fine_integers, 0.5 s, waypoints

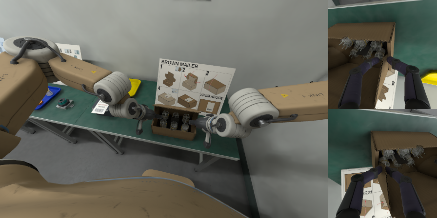R 389 -77 122, 47 26 -84, -9 96 25, 0, tips 0 -7 145, 0 7 146. L 388 123 120, 47 -26 -85, 7 96 -26, 17, tips 0 18 146, 0 -15 147. Base. Head 12 52. Camera 93 16 591, 60 13 -79, 21 -98 0
38939,-7713,12178,-323,26211,3652,0,0,-654,14485,0,720,14591,38809,12284,12024,72,26256,-3664,1664,0,1846,14621,0,-1478,14663,0,0,0,2090,9078

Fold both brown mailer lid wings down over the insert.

38912,-7770,12124,-322,26240,3665,0,0,807,13725,0,-1474,13307,36665,13693,15346,1245,26683,-3701,1752,0,1738,14622,0,-1683,14664,-16,-17,0,2076,9057
